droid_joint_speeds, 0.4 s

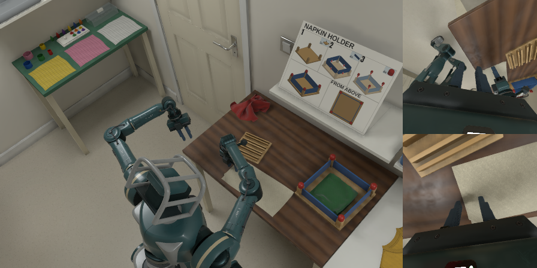R joints 89 -16 -100 51 -85 84 64, 475 134 785, 0 -5 -100, 5 -100 5, 39. L joints 96 82 -88 100 -64 90 -108, 400 375 901, 0 -42 -91, 80 -55 25, 26. Torso joints 267. Base. Camera -168 -657 2369, 33 53 -78, 73 -67 -14

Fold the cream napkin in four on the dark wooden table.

[-0.05, -0.01, -0.03, -0.03, -0.03, -0.04, -0.01, 0.64, 0.00, 0.00, 0.00, 0.00, 0.00, 0.00, 0.00, 0.76, 0.000, 0.000, 0.000, 0.000]
